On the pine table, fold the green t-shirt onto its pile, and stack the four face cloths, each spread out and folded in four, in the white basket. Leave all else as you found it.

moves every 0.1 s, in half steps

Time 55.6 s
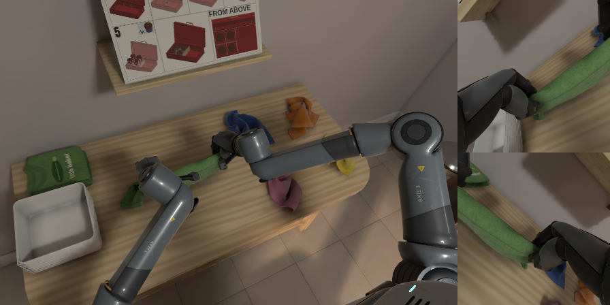C555 R515700387498600504446495584000t517542621i524558624m506560624r487554621e613619348 L470700359497600504547504412001t518458621i525441624m506442623r487445621e456683253

R489452509504502502500 L486452512504500502500
R489454509i498480491 L488452511504500502500
R492454509503500501500 L488454511503500501500
R492454509504502502500 L488454511503500501500
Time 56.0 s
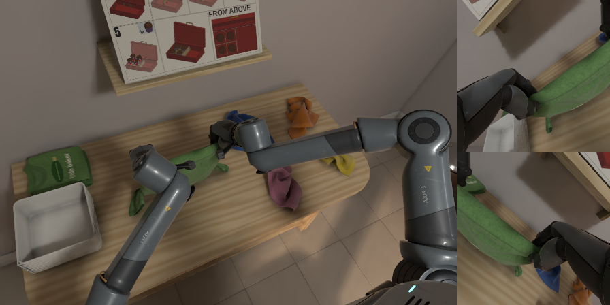C555 R513690389496600506447492584000t517542622i524558624m506560624r487554621e613615347 L467690362496600506547507412001t518458621i525441624m506441623r487445621e456679256

R492456509504502502500 L488454511504500502500
R490454510504502502500 L488454511505500502500
R490454510505502502500e497482490 L488454511505500502500
R490454510505502502500e496480489 L488452511505500504500
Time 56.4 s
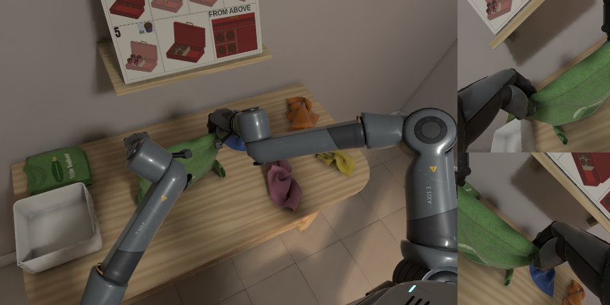C555 R511680392495599510448489585000t517542622i524558624m506560624r487554621e612612345 L464680365495599509547511412001t518458621i525441624m506441623r487445621e455675259

R490452510505500504500e499482489 L487450514505500504500
R490452510505500504500 L487452514505500502500t504472485
R491454512505502502500 L489454513505500502500
R490456510505502502500 L488456511505500504500
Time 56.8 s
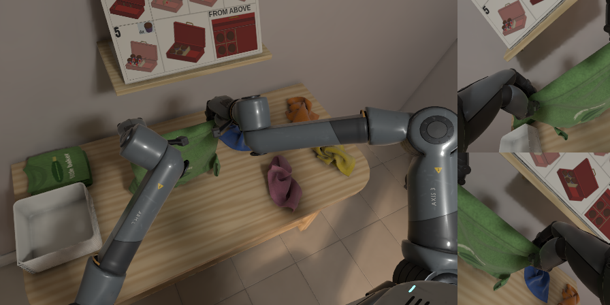C555 R509670394493599514450485585000t517542621i524558624m506560624r487554621e612608343 L461670368493599513547515413001t518458621i525441624m506441623r487445621e455670263

R489456509505500504500 L488456511505500504500
R492458509505500504500 L488458511506500503500m500510496
R493460511505502502500 L491460512506500503500
R492464509505502502500 L491462512
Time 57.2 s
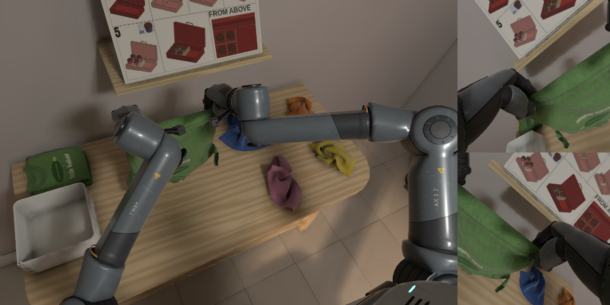C555 R507661397491598517451480585000t517542621i524558624m506560624r487554621e611607342 L459661371490598517546519413001t518458621i525441624m506442624r487445621e456666266

R492466509504500502500 L490464510504500502500i498520492
R493470508504500502500e496488493 L491470508505500502500
R495472507 L495474507t504471485r500501500
R496476505504500502500 L496478505503500501500
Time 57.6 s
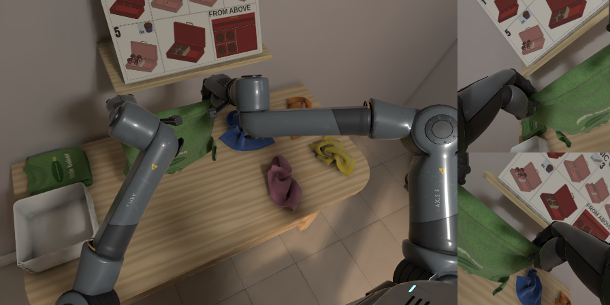C555 R505655398489598519451478584000t517542621i524558624m506560624r487554621e610605341 L457655373490598519546522414001t518458621i525441624m506442624r487446621e456663268

R496482505 L496482505i498520491
R499490503 L498490504501500502500i498521491
Lm500511495
hold
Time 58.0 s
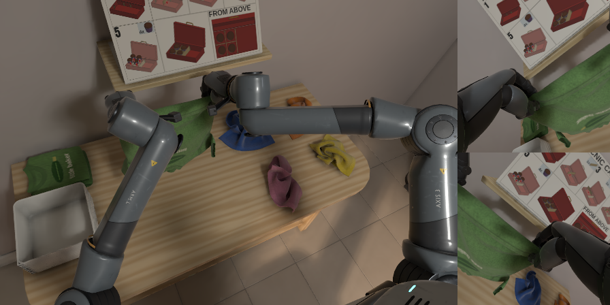C555 R505653399488597520451477584000t517542621i524558624m506560624r487554621e610604341 L456653374489597520546523414001t518458622i525441624m506442624r487446621e456662269

hold
hold
R506502490499502498500 L506502490t504470484r500501500
R511506478497502499500 L512504477499500498500
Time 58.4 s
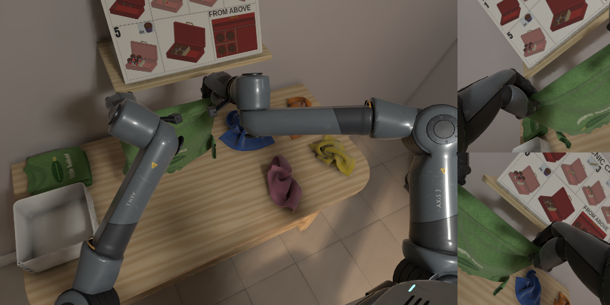C555 R505654397489597520451477584000t517542621i524558624m506560624r487554621e610604341 L457654372489597520546523414001t518458622i525441625m506442624r487447621e456662268

R516506468497500499500 L518506467496500498500
R522508462496500498500 L521508460
R524510457494500497500 L524510457496502498500e487510473
R524510454494500497500e524488489 L524510454494502497500
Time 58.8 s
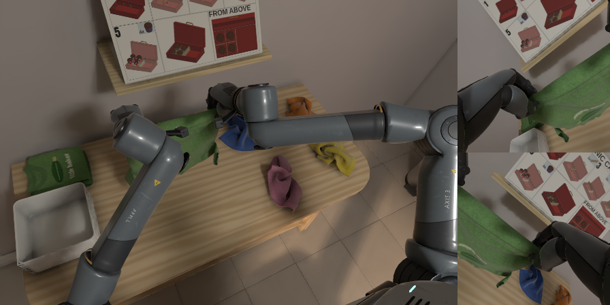C555 R510656389490598517451481585000t517542621i524558624m506560624r487554621e615603340 L462656364491598517546520413000t518458622i525440625m506442624r487447621e454665263

R524510454495500496500e524486489 L524512452494500497500
R524512452495500496500e523490492 L524512454494500497500
R525512456494502497500e521494493 L523512455
R525514458494502497500 L524514457494500497500
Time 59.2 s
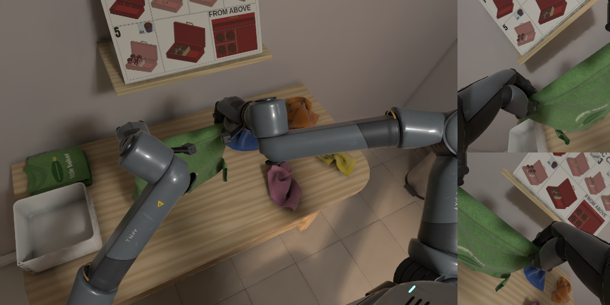C555 R515658379493599513452485586000t517542621i524558624m506560624r487554621e620601338 L467658353492599514546516413001t518458622i525441625m506442624r487447621e452667258

R521514460494500497500 L523514459494500497500
R521514460 L521512460494500497500
R523514459495500496500 L521514460494500497500
R522514458495500496500 L521514460
